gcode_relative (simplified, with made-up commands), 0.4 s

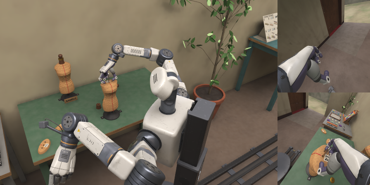R 524 -174 1054, -27 16 -95, 51 86 0, 30, tips 16 16 108, 16 78 109, 6 45 63, -10 43 56, -22 42 51. L 260 534 1131, 27 17 -95, 49 -87 -1, 34, tips 15 -13 111, 15 -81 112, 6 -44 74, -10 -41 66, -21 -39 59. Base. Camera -244 827 1889, 39 -71 -59, -87 -49 1

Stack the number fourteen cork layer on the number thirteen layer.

T1 G91 G1 X0.0 Y0.0 Z-0.4 A0.0 B0.0 C0.0 S14.5
T2 G91 G1 X2.7 Y-4.6 Z-3.1 A-1.4 B0.5 C-2.8 S34.5
